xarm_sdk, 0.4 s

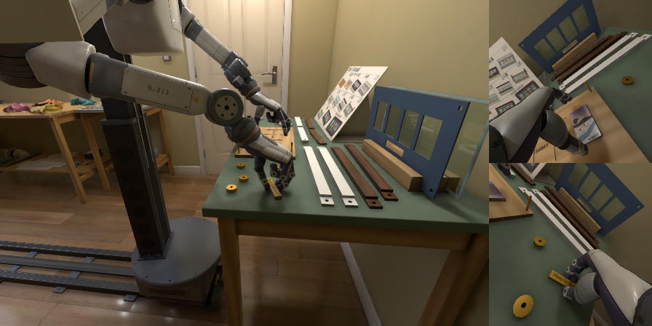R 392 -424 815, 3 1 -100, 100 6 3, 11, tips 15 31 124, 23 57 126, 6 58 125, -10 41 58, -21 40 52. L 430 -150 868, 2 -7 -100, -97 24 -4, 92, tips 15 7 124, 23 -100 126, 7 -101 125, -10 -40 66, -21 -40 59. Base. Camera 299 -889 1078, 5 92 -40, 100 -6 -3
right.set_servo_cartesian([391.8, -424.2, 815.4, 178.1, -0.2, 93.7])
right.set_gripper_position(101)
right.move_thumb(15.0, 31.5, 124.4)
right.move_index(23.2, 57.5, 125.7)
right.move_middle(6.2, 58.3, 125.0)
right.move_ring(-9.7, 40.8, 57.7)
right.move_little(-21.5, 40.1, 52.2)
left.set_servo_cartesian([429.7, -150.4, 868.4, -177.8, -3.8, -103.8])
left.set_gripper_position(818)
left.move_thumb(15.2, 6.8, 124.4)
left.move_index(23.4, -100.2, 125.6)
left.move_middle(6.5, -100.9, 125.4)
left.move_ring(-10.0, -40.2, 65.8)
left.move_little(-21.2, -39.6, 59.0)
base.move(0.0, 0.0, 0.0)

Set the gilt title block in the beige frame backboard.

right.set_servo_cartesian([392.3, -423.9, 839.6, 178.0, -0.2, 93.7])
right.set_gripper_position(2)
right.move_thumb(16.1, 45.3, 120.5)
right.move_index(21.9, 50.5, 123.5)
right.move_middle(6.2, 53.5, 122.2)
right.move_ring(-9.7, 41.3, 56.7)
right.move_little(-21.2, 40.3, 52.0)
left.set_servo_cartesian([443.1, -95.2, 891.2, -178.0, -3.2, -103.9])
left.move_thumb(15.1, 6.8, 124.3)
left.move_index(23.4, -100.8, 125.3)
left.move_middle(6.5, -100.7, 125.5)
left.move_ring(-10.0, -39.9, 65.8)
left.move_little(-21.2, -38.8, 59.7)
base.move(0.1, 0.0, 0.0)
